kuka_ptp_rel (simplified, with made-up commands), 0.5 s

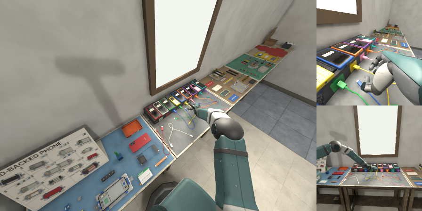R joints -42 66 72 -9 51, 601 540 65, -3 60 -80, 100 7 1, 12, tips 17 28 106, 18 66 108, 7 43 74. Torso joints 698. Base. Head 52 50. Camera -12 234 825, 40 51 -77, 79 -62 0

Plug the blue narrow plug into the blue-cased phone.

PTP_REL {A1 -0.15, A2 4.56, A3 -4.36, A4 -7.94, A5 9.78}
